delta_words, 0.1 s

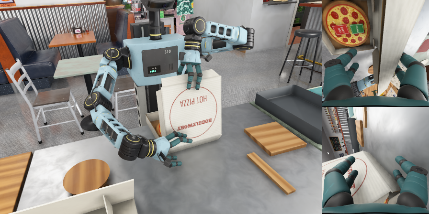R 53 549 619, 80 44 40, -39 90 -20, 87, tips 18 -52 131, 19 51 131, -19 52 132, -19 -51 131. L 91 340 766, -14 94 -31, 33 -25 -91, 80, tips 19 49 131, 19 -48 131, -19 -48 131, -19 49 131. Base. Camera 622, -2 50 87, 100 5 0

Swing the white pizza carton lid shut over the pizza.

R right 4 away 1 tipaway 0 open 1t500500500i500500500m500500500r500500500 L right 0 open 1t500500500i500500500m500500500r500499500 B500500500
